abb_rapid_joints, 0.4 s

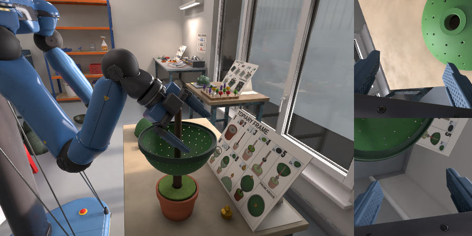R joints 35 31 120 21 -107 43, 571 -467 374, 72 -8 -69, 63 48 61, 94. L joints 28 20 101 37 -100 37, 587 338 186, 50 -41 -77, -60 47 -64, 94. Torso joints 593. Base. Camera 426 -894 595, 21 90 -39, 97 -23 1
T_ROB_R: MoveAbsJ [35.2,31.3,120.2,21.4,-107.4,43.0], vmax, fine, tool0;
T_ROB_R: g_MoveTo 94.0;
T_ROB_L: MoveAbsJ [28.3,19.6,100.9,37.1,-100.1,36.8], vmax, fine, tool0;
T_ROB_L: g_MoveTo 93.8;
Set_torso [593.4];
Set_base [0.0,0.0,0.0];

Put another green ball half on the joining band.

T_ROB_R: MoveAbsJ [23.0,38.1,113.4,17.3,-107.3,17.6], vmax, fine, tool0;
T_ROB_L: MoveAbsJ [28.1,24.3,94.9,32.9,-103.0,0.0], vmax, fine, tool0;
T_ROB_L: g_MoveTo 94.0;
Set_base [-0.1,0.1,0.0];
